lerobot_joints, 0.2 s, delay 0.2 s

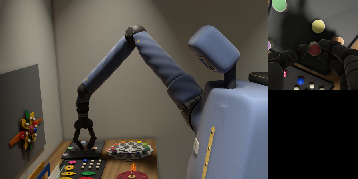R joints -25 133 -25 98 -29 30 -77, 571 -815 52, 0 -1 -100, -97 -24 0, 20, tips 0 -21 177, 15 21 178, -15 22 178. Torso joints 572. Base. Camera 522 941 707, -14 -97 -18, -99 15 -4
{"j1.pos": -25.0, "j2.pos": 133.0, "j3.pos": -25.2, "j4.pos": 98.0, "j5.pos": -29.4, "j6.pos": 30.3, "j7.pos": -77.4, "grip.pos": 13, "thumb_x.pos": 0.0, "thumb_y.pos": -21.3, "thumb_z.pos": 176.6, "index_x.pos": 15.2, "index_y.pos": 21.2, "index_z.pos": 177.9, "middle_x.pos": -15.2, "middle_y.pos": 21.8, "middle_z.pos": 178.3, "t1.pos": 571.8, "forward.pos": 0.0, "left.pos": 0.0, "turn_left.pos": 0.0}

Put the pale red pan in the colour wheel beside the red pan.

{"j1.pos": -15.3, "j2.pos": 134.0, "j3.pos": -34.6, "j4.pos": 105.3, "j5.pos": -28.8, "j6.pos": 28.2, "j7.pos": -79.7, "grip.pos": 3, "thumb_x.pos": 0.0, "thumb_y.pos": -15.6, "thumb_z.pos": 174.7, "index_x.pos": 15.2, "index_y.pos": 17.7, "index_z.pos": 177.0, "middle_x.pos": -15.2, "middle_y.pos": 17.2, "middle_z.pos": 176.9, "t1.pos": 572.6, "forward.pos": 0.0, "left.pos": 0.0, "turn_left.pos": 0.0}
